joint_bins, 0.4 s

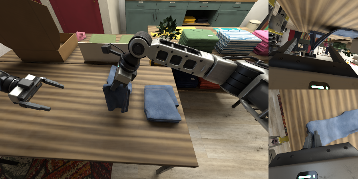R joints 73 16 -75 94 80 -71 -13, 431 85 1008, 3 50 -87, 100 -5 0, 9. L joints 68 72 -91 71 -27 81 -112, 408 342 968, -3 -88 -48, 100 -3 0, 110. Torso joints 472. Base. Head 0 49. Camera 118 0 1342, 66 0 -75, 0 -100 0

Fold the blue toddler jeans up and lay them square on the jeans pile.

152 123 140 114 150 110 124 14 125 110 127 108 126 130 123 255 128 128 128 128 128 128
